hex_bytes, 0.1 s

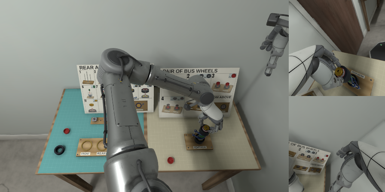R 371 355 410, 0 100 0, 40 0 92, 104, tips 9 -10 133, 25 112 135, 7 113 135, -11 113 131. L 286 736 371, -2 100 0, -82 -1 57, 30, tips 15 -28 134, 26 -74 135, 6 -74 135, -11 -44 68. Base. Camera 908, -1 80 60, 100 1 0

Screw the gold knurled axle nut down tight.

8008008008008008000008008008008008008008008008008008008008097FC806819813690B65800800800800800800800800800800800800800800800
